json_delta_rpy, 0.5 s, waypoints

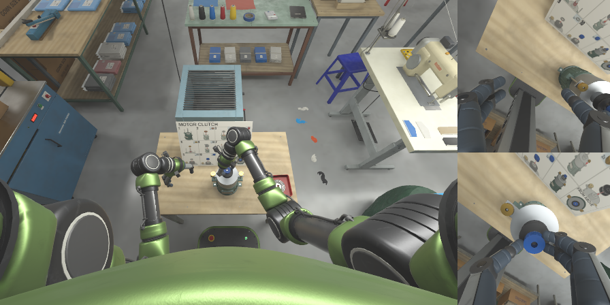R 428 10 988, 0 0 -100, 73 -68 0, 28, tips 0 -24 146, 12 22 147, -12 21 147. L 378 220 1025, 0 0 -100, 51 -86 0, 89, tips 0 54 145, 12 -53 146, -12 -53 146. Base. Head 0 63. Camera 97 2 1824, 45 0 -89, 0 -100 0

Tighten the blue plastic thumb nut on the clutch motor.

{"right": {"position": {"x": 0.2, "y": 0.2, "z": -1.1}, "rotation": {"roll": 0.0, "pitch": -0.1, "yaw": -45.3}, "grip": 0.07, "thumb": {"thumb_x": 0.0, "thumb_y": 20.3, "thumb_z": -7.7}, "index": {"index_x": 0.0, "index_y": -15.2, "index_z": -4.8}, "middle": {"middle_x": 0.0, "middle_y": -15.0, "middle_z": -4.7}}, "left": {"position": {"x": -0.5, "y": -0.3, "z": 0.2}, "thumb": {"thumb_x": 0.0, "thumb_y": 0.3, "thumb_z": -0.2}, "index": {"index_x": 0.0, "index_y": 0.2, "index_z": -0.1}, "middle": {"middle_x": 0.0, "middle_y": 0.1, "middle_z": 0.0}}, "base": {"forward": -0.1, "left": -0.1, "turn_left": 0.0}}
